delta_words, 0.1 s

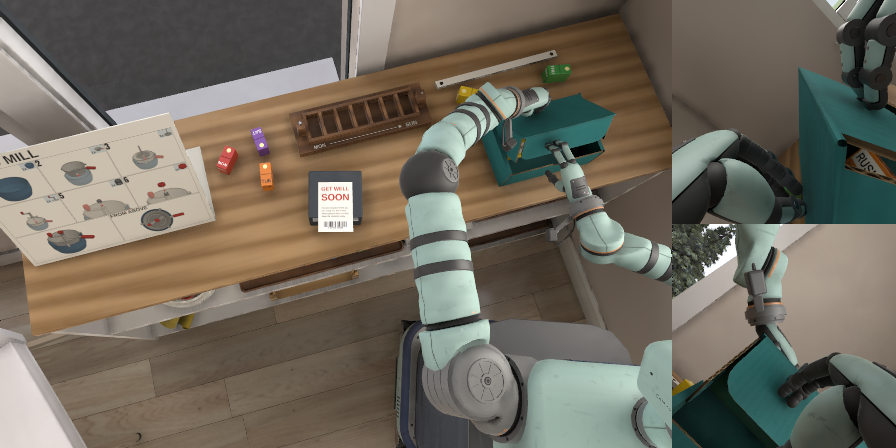R 462 1042 399, -20 67 72, -18 -75 64, 54, tips 13 7 104, 17 74 105, 4 73 105. L 437 1044 519, 30 94 16, -84 34 -43, 2, tips 12 -32 105, 18 -47 106, 3 -47 105. Base. Camera 1172, 0 97 24, 100 0 0

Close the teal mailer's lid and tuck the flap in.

R down 4 away 1 tipaway 0 open 2t500499500i501503499m500500500 L right 1 down 4 near 3 tipaway 0 open 5t508505501i500500500m500500500 B500500500
